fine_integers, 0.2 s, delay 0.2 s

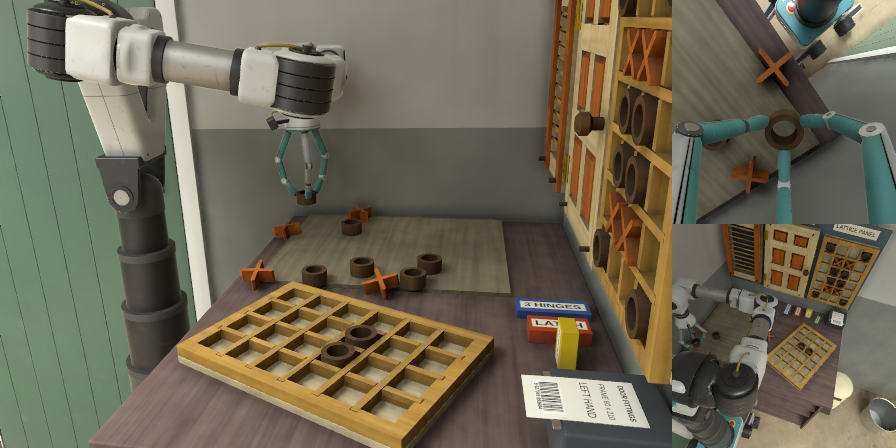R 325 177 91, 0 0 -100, -34 94 0, 40, tips 0 -26 199, 23 13 199, -22 13 199. Base. Camera 600 -1120 458, -15 93 -32, 99 14 -4
32465,17653,9079,-5385,30940,-38,3971,0,-2619,19878,2320,1348,19887,-2227,1292,19896,0,0,0

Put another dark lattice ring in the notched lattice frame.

34482,7538,11690,-5382,30967,-69,2518,0,-1689,19662,989,656,19513,-938,585,19490,1,-17,2
